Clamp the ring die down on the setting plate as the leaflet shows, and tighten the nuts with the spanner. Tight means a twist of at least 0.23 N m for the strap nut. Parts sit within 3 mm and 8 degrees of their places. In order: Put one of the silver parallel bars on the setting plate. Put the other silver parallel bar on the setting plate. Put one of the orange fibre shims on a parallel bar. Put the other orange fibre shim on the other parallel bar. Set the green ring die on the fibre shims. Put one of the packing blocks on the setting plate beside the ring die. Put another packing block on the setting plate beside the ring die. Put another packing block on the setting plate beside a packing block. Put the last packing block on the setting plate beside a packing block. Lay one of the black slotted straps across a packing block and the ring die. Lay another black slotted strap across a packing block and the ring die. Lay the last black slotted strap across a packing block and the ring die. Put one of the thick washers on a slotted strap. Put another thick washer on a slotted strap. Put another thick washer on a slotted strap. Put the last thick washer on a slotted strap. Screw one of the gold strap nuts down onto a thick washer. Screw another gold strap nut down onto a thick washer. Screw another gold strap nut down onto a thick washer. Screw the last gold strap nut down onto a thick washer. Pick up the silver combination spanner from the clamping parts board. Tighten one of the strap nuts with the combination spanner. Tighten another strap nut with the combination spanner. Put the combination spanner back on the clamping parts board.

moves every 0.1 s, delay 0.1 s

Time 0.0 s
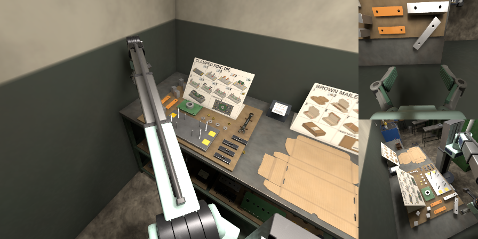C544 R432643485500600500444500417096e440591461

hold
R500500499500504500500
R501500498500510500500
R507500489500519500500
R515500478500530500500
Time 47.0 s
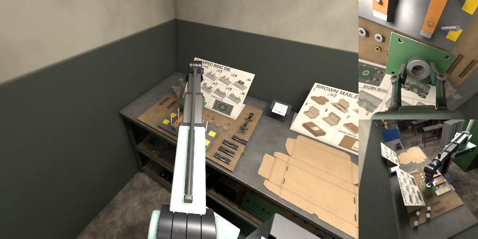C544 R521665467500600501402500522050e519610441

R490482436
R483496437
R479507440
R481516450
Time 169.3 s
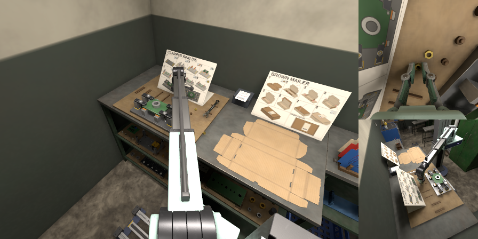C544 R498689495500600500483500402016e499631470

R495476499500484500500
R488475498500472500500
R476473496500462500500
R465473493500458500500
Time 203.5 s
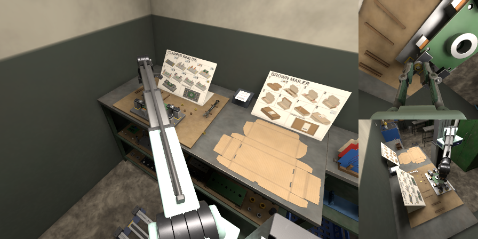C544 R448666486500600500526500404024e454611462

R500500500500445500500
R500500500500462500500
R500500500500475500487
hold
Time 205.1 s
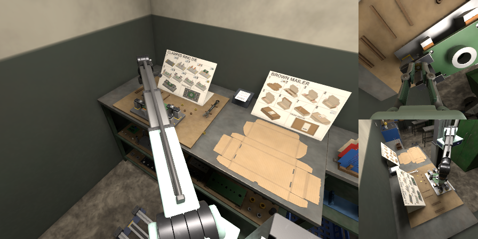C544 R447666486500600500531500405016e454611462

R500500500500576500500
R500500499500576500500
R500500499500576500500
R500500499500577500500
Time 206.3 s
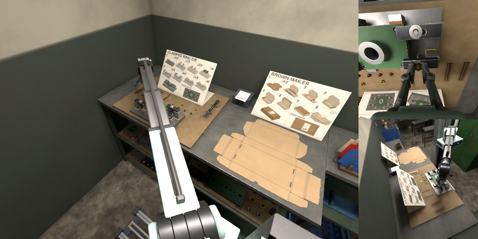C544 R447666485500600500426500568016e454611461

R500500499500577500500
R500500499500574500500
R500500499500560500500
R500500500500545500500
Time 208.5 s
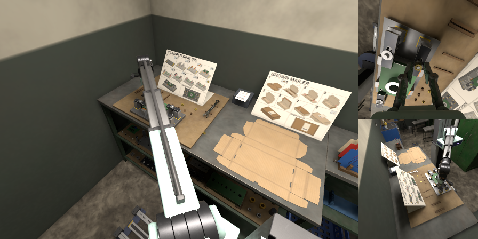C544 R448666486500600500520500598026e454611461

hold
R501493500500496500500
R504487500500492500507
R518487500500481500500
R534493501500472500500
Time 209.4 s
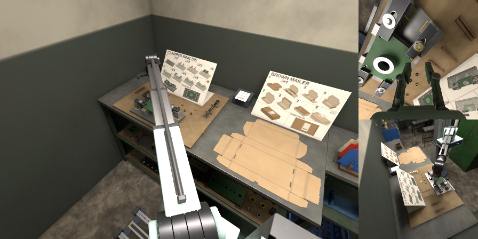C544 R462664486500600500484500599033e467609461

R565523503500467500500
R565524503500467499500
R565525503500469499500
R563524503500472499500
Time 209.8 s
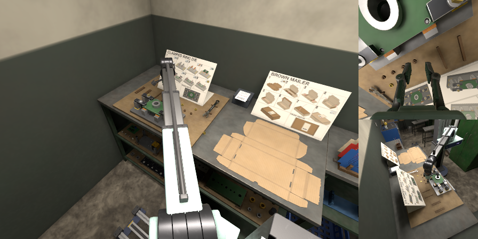C544 R483671487499600500450500587033e486616462

R553522502500474500500
R542520502500476500500
R526517501500482500500
R513513501500489499500
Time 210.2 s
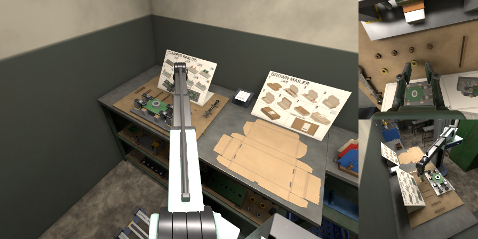C544 R502679487499600500426500567033e502622463

R504508500
hold
hold
hold
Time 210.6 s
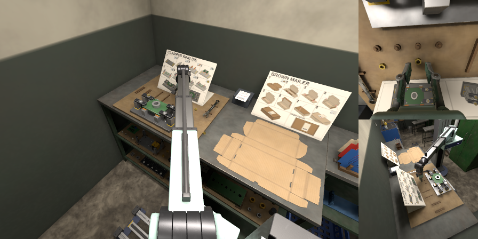C544 R505682488500600500419500559033e505625463

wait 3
R500508500
R500516500
R500519500500501501500
R500517500
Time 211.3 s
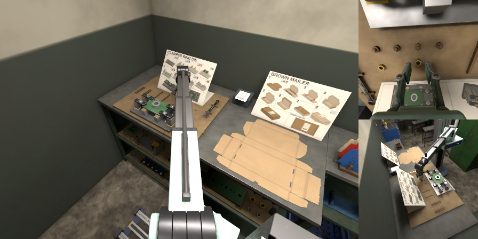C544 R505685488500600500420500559033e505627463

R500510500
hold
R500502500
R500501500500500500474
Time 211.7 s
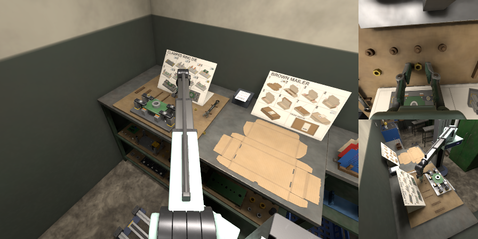C544 R505689488499600500420500560033e505631463

hold
hold
hold
hold
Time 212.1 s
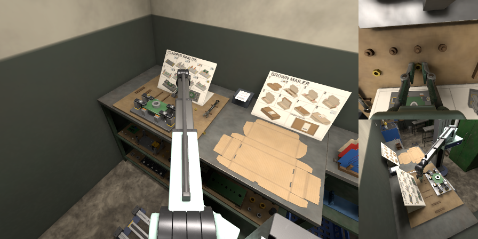C544 R505689488499600500420500560016e505631463

hold
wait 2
R500492500500498500500
R500484500500495500500
R499478499500484500500
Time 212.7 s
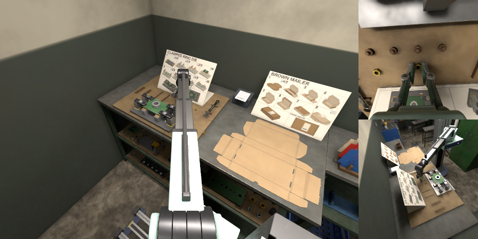C544 R505688488499600500419500559016e505631463

R497478499500472500500
R495479498500462500500
R492480498500458500500
R489481497500457500500
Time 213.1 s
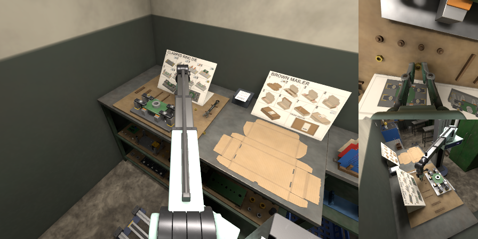C544 R504681487499600500405500531016e504625462

R486481497500457500500
R483481495500457500500
R480482494500457500500
R477483494501457500500
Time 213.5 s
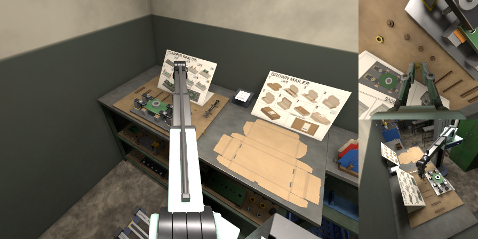C544 R499674486500600500402500482016e501619461

R473484493501457500500
R470485492500457500500
R468485491500457500500
R464486491500457500500
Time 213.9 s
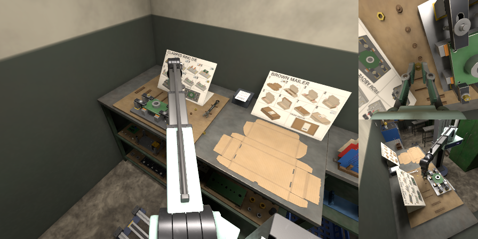C544 R490669484500600500422500437016e493614459

R462487490500457500500
R458487489500457500500
R456488488500457500500
R457489488500457501500
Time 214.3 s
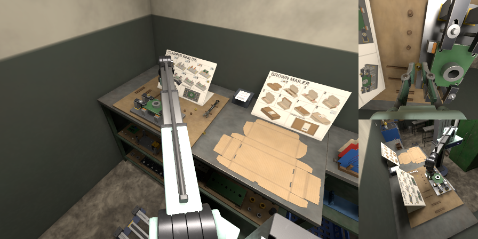C544 R477665480500600500462500408016e482610456

R460491489500457501500
R462492490500457501500
R463493491500457500500
R461492490500457500500
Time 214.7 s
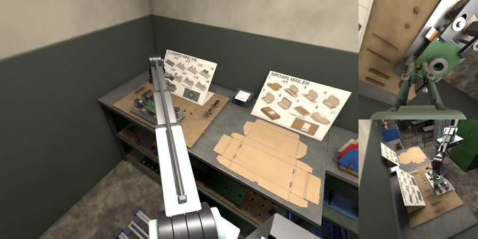C544 R464661477499600500511500401016e470607453

R459492489500457500500
R457492488500457500500
R458493488500457500500
R461496490500457500500
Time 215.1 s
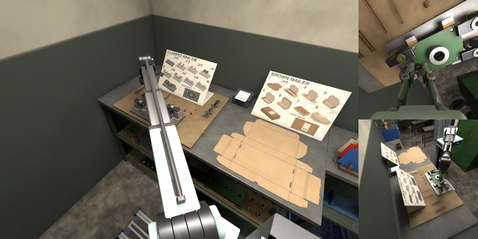C544 R450659473500600500557500418016e458605450

R466499491500457501500
R474503493500457501500
R480505495500458501500
R487507497500462500500
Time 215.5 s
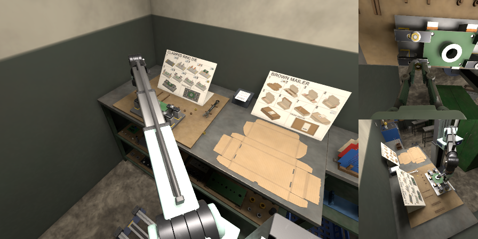C544 R439659471499600500589500455016e448604447

R492508498501468500500
R496509499501478500500
R498510499500488500500
R499507500500495500500
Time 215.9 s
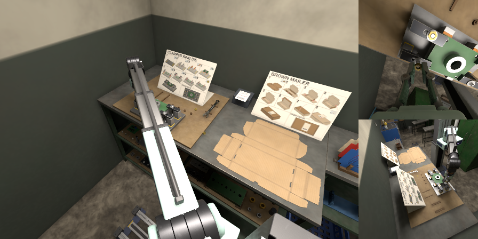C544 R437661470500600500599500488016e445607446

hold
R500502500
hold
hold
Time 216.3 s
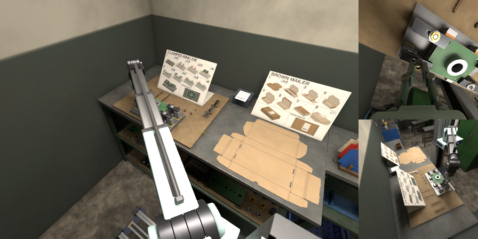C544 R436663470500600500600500490016e445608446

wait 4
R500501500
R500502500
R500504500
R500505500
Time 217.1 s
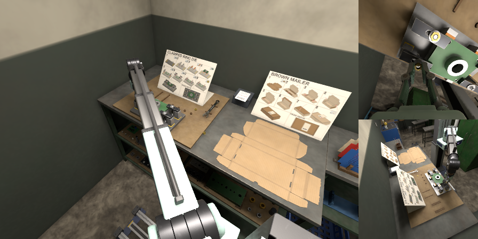C544 R437663470500600500600500490016e445609446

hold
hold
R500502500500524499504
R500501500500548499500
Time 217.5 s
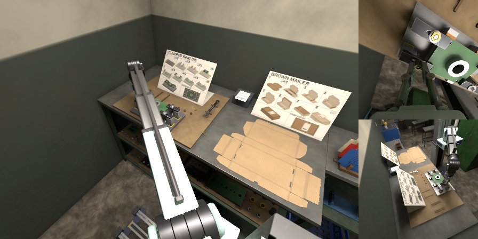C544 R436664470500600500599500489016e445609446

R500501500500567500500
R500501500500574500500
R501501500500577500500
R501501500500577500500
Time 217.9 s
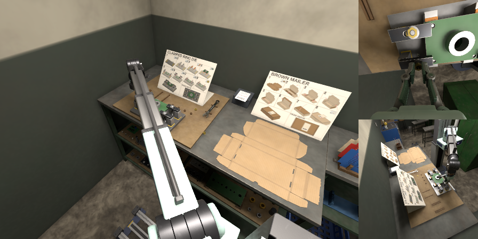C544 R436664470500600500567500426016e444609446

R501501500500577500500
R501501500500576500500
R501501499500576500500
R501501499500577500500
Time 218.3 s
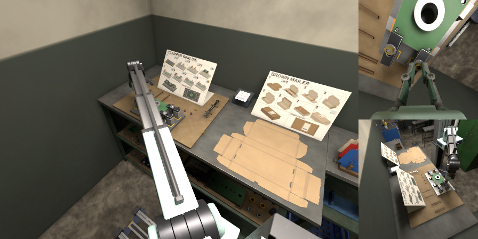C544 R436664470500600500485500401016e445609446

R501501499500577500500
R501501499500577500500
R501501499500576500500
R501501499500576500500
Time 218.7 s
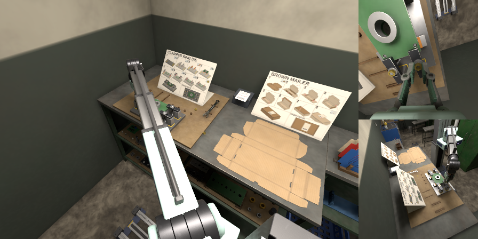C544 R436664470500600500414500448016e444609446

R501501499500577500500
R501501499500577500500
R501501499500577500500
R500501499500577500500
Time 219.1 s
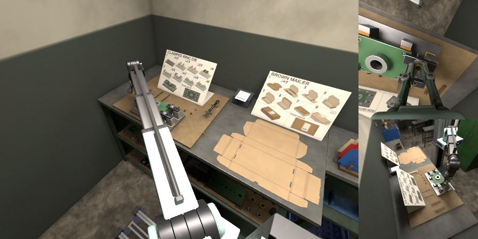C544 R437664470500600500406500533016e444609446

R500501499500577501500
R500501499500576501500
R500501499500576500500
R500501499500576500500
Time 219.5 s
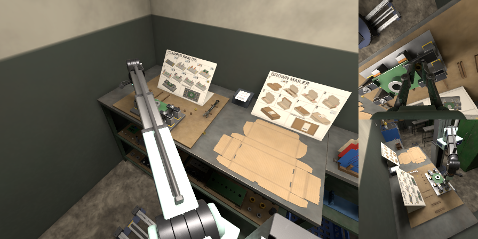C544 R436664470500600500465500594016e444610446

R500501499500577500500
R500501499500575500500
R500500499500566500500
R500500499500554500500
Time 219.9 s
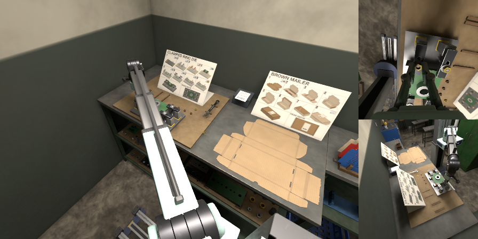C544 R437664470500600500549500587016e444610446

R500500499500539500500
R500500499500525500510
R500500499500513500509
hold
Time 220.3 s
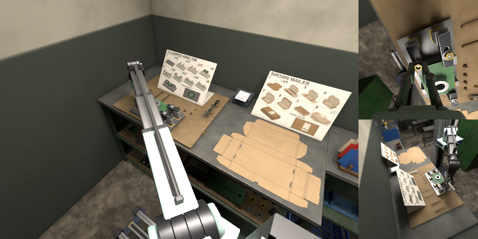C544 R437665470500600500581500558017e444610446

R500499500
hold
hold
hold
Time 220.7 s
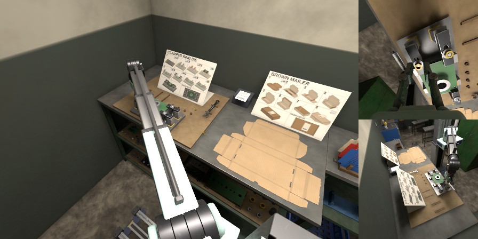C544 R437664470500600500583500556025e444609446

R500500500500475500500
R500500500500451500500
R500500500500432500500
R500500500500425500500
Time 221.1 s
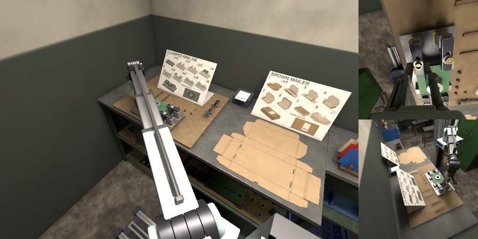C544 R437664470500600500561500579025e445609446

R500500500500423500500
R500500500500422500500
R500500500500422500500
R500500500500422500500
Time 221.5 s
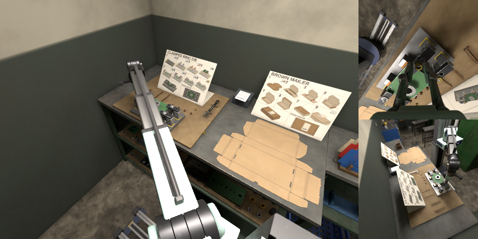C544 R437664470500600500477500597025e445609446

R500500500500422500500
R500500500500422500500
R500500500500422500500
R500500500500422499500
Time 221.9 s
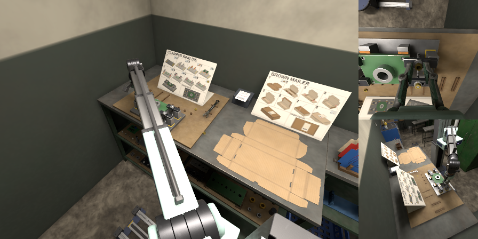C544 R437664470500600500410500543025e445609446

R500501500500422499500
R500501500500423500500
R500500500500423500500
R500500500500422500500
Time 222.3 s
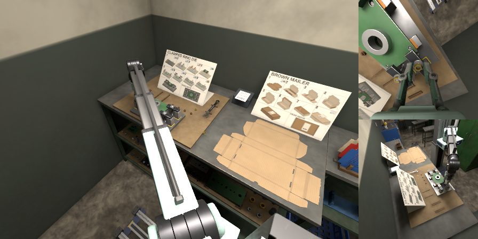C544 R437664470500600500410500457025e445610446

R500500500500422500500
R500500500500422500500
R500500500500422500500
R500500500500422500500
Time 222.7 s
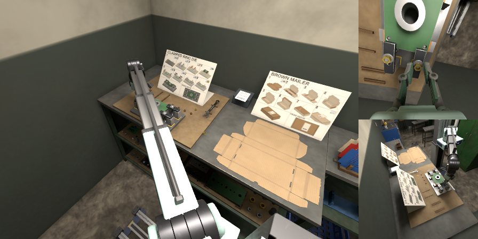C544 R437664470500600500477500403025e445610446

R500500500500422500500
R500500500500424500500
R500500500500433500500
R500500500500445500500
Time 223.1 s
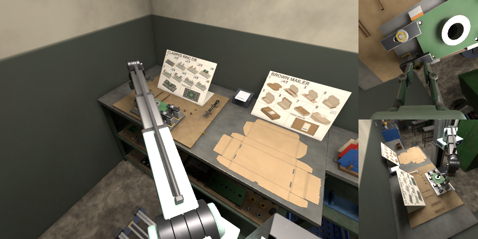C544 R437664470500600500560500420025e445610446

R500500500500462500500
R500500500500475500487
hold
hold
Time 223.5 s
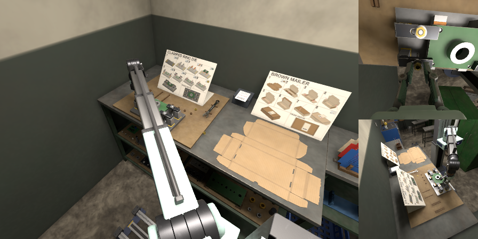C544 R437664470500600500589500454025e445610446

hold
hold
R501500500501500500500
R501500500501500500494
hold
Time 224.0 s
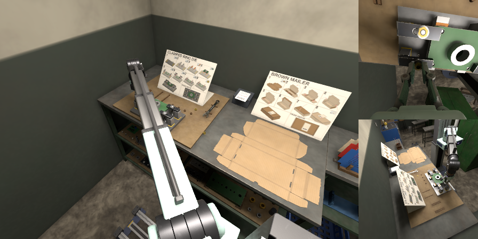C544 R436664470500600500590500456016e445610446

R501500500500500500500
hold
hold
R501500500500525500500
R501500500500550500500
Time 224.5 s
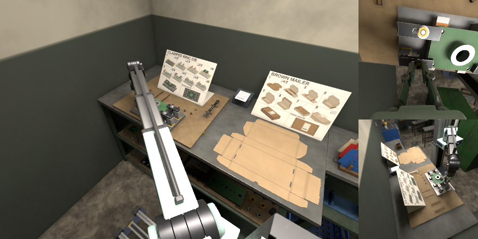C544 R437664470500600500589500455016e445610446

R501500500500569500500
R501500500500575500500
R501500500500578500500
R501500500499578500500
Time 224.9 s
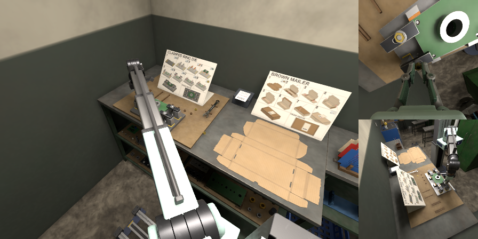C544 R436664470500600500536501407016e445610446

R501500500499579500500
R501500499499579500500
R501500499500579500500
R501500499500579500500
